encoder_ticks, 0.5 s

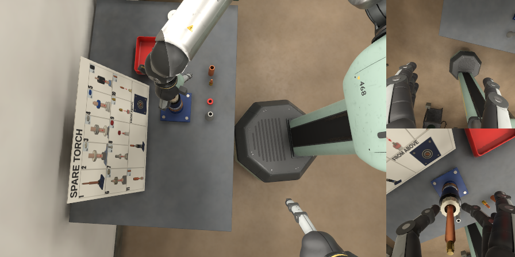R joints 110 19 -118 80 -72 22 -89, 608 -138 167, -1 0 -100, -52 -85 1, 42, tips 0 -31 145, 23 88 140, 0 29 147, -23 88 140. L joints 161 57 -125 138 -83 43 -107, 339 277 345, 0 0 -100, 0 -100 0, 126, tips 0 76 145, 23 -74 147, 0 -74 147, -23 -74 147. Torso joints 689. Base. Camera 556 78 880, -1 -14 -99, -100 9 0
3295,2264,704,2955,1227,2300,1033,42,0,-31,145,23,88,140,0,29,147,-23,88,140,3876,2693,625,3623,1101,2539,827,126,0,76,145,23,-74,147,0,-74,147,-23,-74,147,689,0,0,2048

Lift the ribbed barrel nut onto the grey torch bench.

3298,2259,699,2952,1227,2308,1749,43,0,-31,145,23,101,130,0,30,147,-23,102,130,3878,2691,626,3621,1100,2542,825,126,0,76,145,23,-74,147,0,-74,147,-23,-74,147,688,0,0,2048
